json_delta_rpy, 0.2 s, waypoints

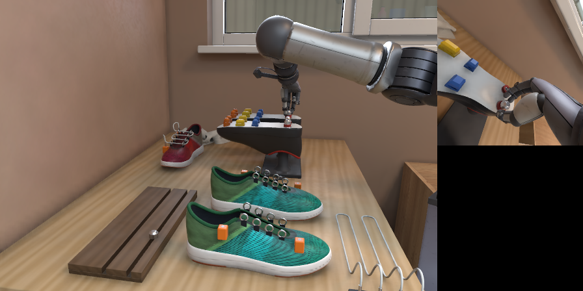R -109 -589 173, 2 0 -100, -96 -29 -1, 25, tips 12 20 105, 20 58 106, 5 58 105, -9 34 54. Base. Camera 855 112 382, -66 -70 -27, -73 68 0

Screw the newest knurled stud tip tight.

{"arm": {"position": {"x": -2.2, "y": 1.6, "z": 0.1}, "rotation": {"roll": 0.2, "pitch": 0.7, "yaw": 26.5}, "grip": 0.31, "thumb": {"thumb_x": 0.2, "thumb_y": -0.9, "thumb_z": 0.0}, "index": {"index_x": 0.0, "index_y": 0.6, "index_z": 0.0}, "middle": {"middle_x": -1.0, "middle_y": 0.6, "middle_z": 0.0}, "ring": {"ring_x": -0.2, "ring_y": 0.1, "ring_z": 0.5}}, "base": {"forward": -0.2, "left": -0.1, "turn_left": 0.0}}
